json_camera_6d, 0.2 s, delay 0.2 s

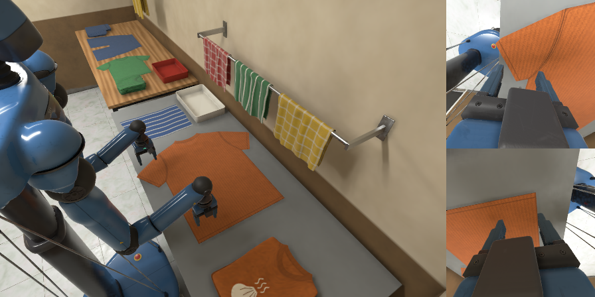R -74 300 1114, 1 72 70, -87 35 -35, 70. L -405 60 1392, 1 72 70, 87 -35 35, 70. Base. Camera 1133, -1 -72 -70
{"right": {"position": [-0.074, 0.300, 1.114], "rotation": [0.494, 0.603, -0.626, -0.869, 0.350, -0.349], "gripper": 0.070}, "left": {"position": [-0.405, 0.060, 1.392], "rotation": [-0.497, -0.602, 0.625, 0.867, -0.352, 0.352], "gripper": 0.070}, "base": [0.000, 0.000, 0.000]}

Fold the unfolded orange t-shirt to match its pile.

{"right": {"position": [-0.078, 0.355, 1.163], "rotation": [0.495, 0.603, -0.626, -0.869, 0.351, -0.349], "gripper": 0.070}, "left": {"position": [-0.408, 0.108, 1.433], "rotation": [-0.497, -0.602, 0.625, 0.868, -0.352, 0.351], "gripper": 0.070}, "base": [0.000, 0.000, 0.000]}
